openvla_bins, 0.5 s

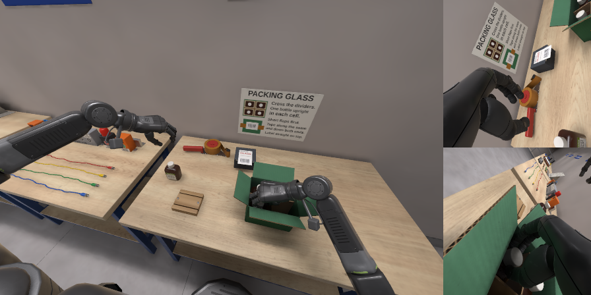R 151 220 584, -16 57 81, -98 -20 -6, 26, tips 14 23 124, 24 64 125, 6 65 126, -10 43 55, -22 42 50. L -219 -25 580, 7 50 86, -90 40 -16, 31, tips 15 -24 124, 24 -70 126, 6 -70 125, -10 -41 66, -21 -40 59. Base. Head 13 40. Camera 656, 0 -76 -64

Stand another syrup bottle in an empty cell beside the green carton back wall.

145 103 97 128 139 137 88 128 123 129 128 132 128 128 133 129 128 128 128 128 128 128 113 148 163 126 155 147 100 128 128 128 128 128 128 128 128 128 128 128 128 128 128 128 128 128 128 128 128
